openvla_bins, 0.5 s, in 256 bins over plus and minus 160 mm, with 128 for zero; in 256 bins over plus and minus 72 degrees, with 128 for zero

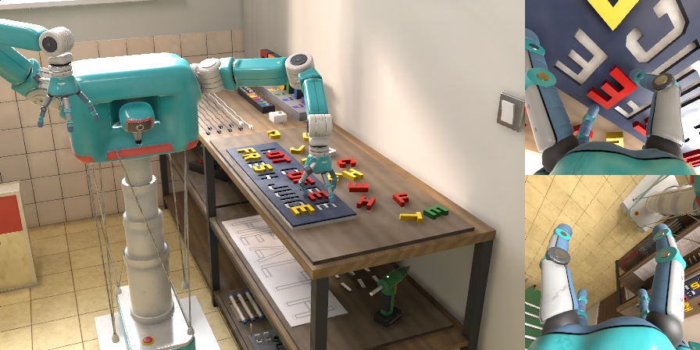R -530 -150 1669, 1 92 40, 94 -15 31, 126, tips 0 -73 123, 72 0 123, 0 72 123, -72 0 123. L 170 52 1869, 1 92 39, -94 15 -31, 66, tips 0 40 124, 98 0 106, 0 -39 123, -98 0 106. Base. Camera 844, -2 -92 -40

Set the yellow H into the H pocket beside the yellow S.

128 128 128 128 128 128 255 128 128 128 128 128 128 128 128 128 128 128 128 148 100 148 128 94 113 139 128 128 128 127 128 129 128 128 128 129 128 129 128 128 128
